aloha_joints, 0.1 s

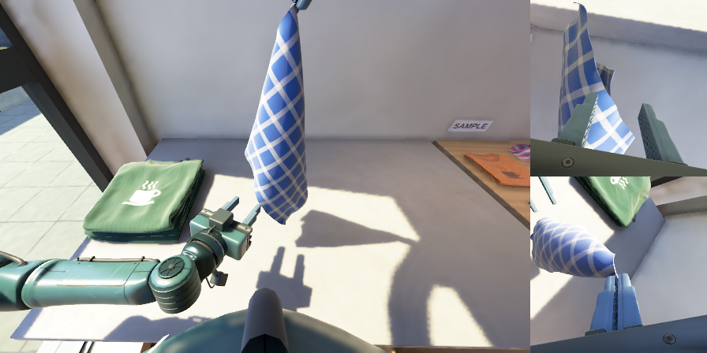R joints 126 26 -82 71 -64 86 -90, 511 -56 1342, 34 47 -81, 47 66 58, 2. L joints 48 44 -88 137 154 68 -99, 419 45 980, 89 -41 -21, 42 91 1, 47. Torso joints 404. Base. Head 0 41. Camera 113 0 1340, 75 0 -66, 0 -100 0
[0.838, 0.770, -1.537, 2.393, 2.688, 1.183, -1.727, 0.42, 2.196, 0.462, -1.433, 1.247, -1.115, 1.495, -1.566, 0.02, 0.404, 0.000, 0.000, 0.000, -0.001, 0.722]

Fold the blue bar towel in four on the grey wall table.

[0.825, 0.854, -1.540, 2.371, 2.621, 1.038, -1.656, 0.42, 2.196, 0.462, -1.433, 1.246, -1.115, 1.495, -1.565, 0.00, 0.404, 0.000, 0.000, 0.000, -0.001, 0.723]
